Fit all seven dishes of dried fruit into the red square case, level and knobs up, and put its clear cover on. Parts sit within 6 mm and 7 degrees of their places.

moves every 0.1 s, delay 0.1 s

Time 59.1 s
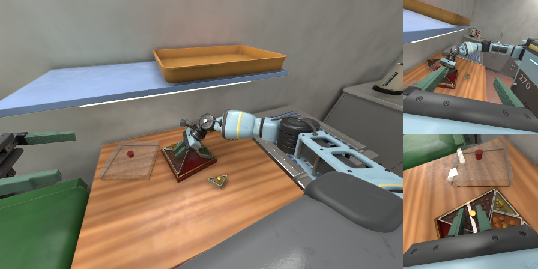C541 R470619354429568481474500596026e573564325 L432552293587523544546495411110e374588211

R532476487500503500500
R540487480500504500500
R544498475500504500500
R545504473500504500505
R546506473499505500500
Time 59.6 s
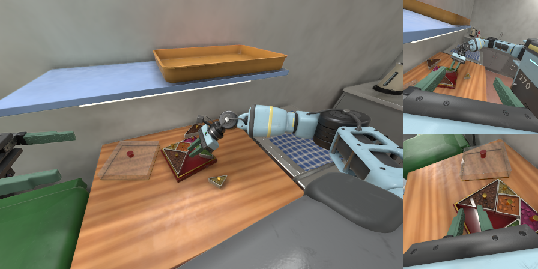C541 R489613345428568486480499598034e593558321 L432552293587523544546495411110e374588211

R546506474499505500500
R546506473500504500500
R543506474500504499505e539491468
R540506477500504499500
R532504482500503500500
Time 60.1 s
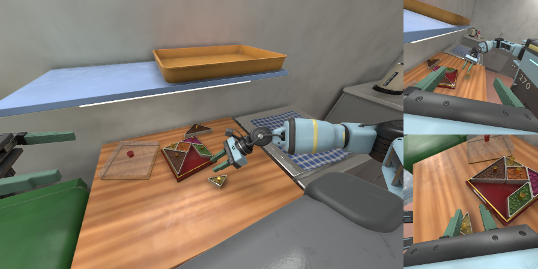C541 R515616330427568493490499600039e621555302 L432552293587523544546495411110e374588211

R522504487499502500500
R512501493
R505501496
R502501498500500500500
hold
